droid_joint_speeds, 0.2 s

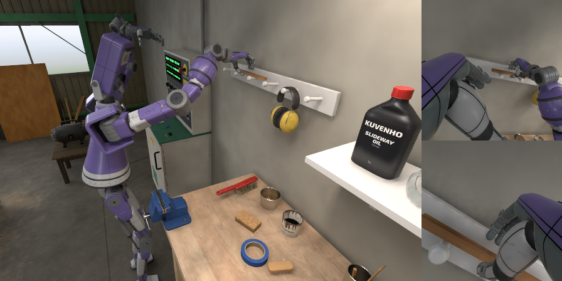R joints 114 22 -53 52 45 -67 24, 681 -190 625, 56 2 -83, 83 -1 56, 35, tips 15 22 125, 21 71 125, 4 72 125, -12 73 122. L joints 135 46 -44 102 -79 91 -83, 270 83 752, 16 -82 -55, -98 -9 -15, 96, tips 15 12 123, 21 -106 124, 4 -106 125, -13 -107 122. Torso joints 541. Camera -7 -1221 861, 38 80 -47, 90 -43 0

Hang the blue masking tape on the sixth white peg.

[0.03, 0.17, 0.06, 0.44, 0.01, -0.31, 0.15, 0.64, 0.000, 0.000, 0.000, 0.000, 0.000, 0.000, 0.000, 0.000, 0.000, 0.000, 0.000, 0.000, 0.00, 0.00, 0.00, 0.00, 0.00, 0.00, 0.00, 0.00, 0.000, 0.000, 0.000, 0.000, 0.000, 0.000, 0.000, 0.000, 0.000, 0.000, 0.000, 0.000, 0.000]
